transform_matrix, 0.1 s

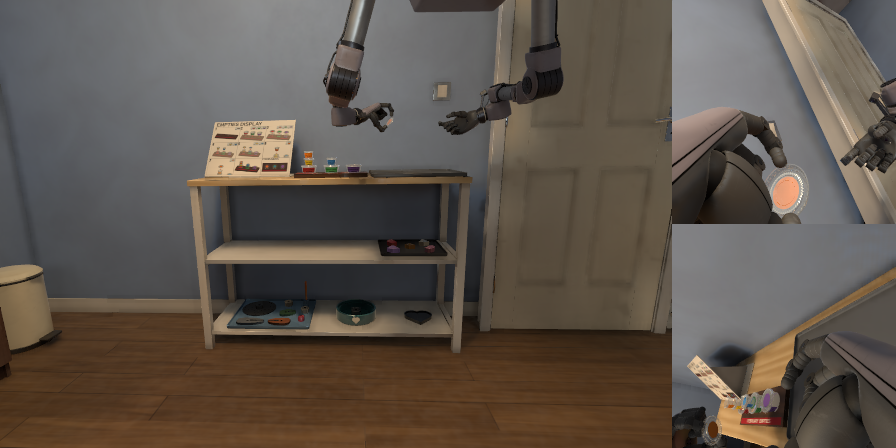R 473 -106 1029, -23 97 -3, 89 20 -41, 33, tips 15 13 111, 24 80 112, 5 44 74, -11 40 66, -27 37 60. L 468 116 1025, 30 -79 -54, -42 39 -82, 26, tips 15 -19 109, 23 -75 110, 5 -45 62, -12 -43 56, -28 -40 51. Base. Camera -1047 358 913, 98 -1 -20, -1 -100 -2
right matrix: 0.397 0.889 -0.229 0.473 0.121 0.196 0.973 -0.106 0.910 -0.414 -0.030 1.029; gripper: 0.033; thumb: 0.015 0.013 0.111; index: 0.024 0.080 0.112; middle: 0.005 0.044 0.074; ring: -0.011 0.040 0.066; little: -0.027 0.037 0.060
left matrix: -0.855 -0.424 0.299 0.468 -0.471 0.393 -0.789 0.116 0.217 -0.816 -0.536 1.025; gripper: 0.026; thumb: 0.015 -0.019 0.109; index: 0.023 -0.075 0.110; middle: 0.005 -0.045 0.062; ring: -0.012 -0.043 0.056; little: -0.028 -0.040 0.051
base: 0.000 0.000 0.000

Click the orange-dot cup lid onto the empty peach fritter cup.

right matrix: 0.355 0.900 -0.254 0.507 0.055 0.251 0.966 -0.085 0.933 -0.357 0.039 1.036; gripper: 0.034; index: 0.024 0.079 0.113; ring: -0.012 0.040 0.066
left matrix: -0.876 -0.367 0.314 0.499 -0.430 0.297 -0.852 0.076 0.219 -0.881 -0.418 1.041; gripper: 0.011; thumb: 0.018 -0.033 0.105; index: 0.023 -0.062 0.106; ring: -0.012 -0.042 0.056
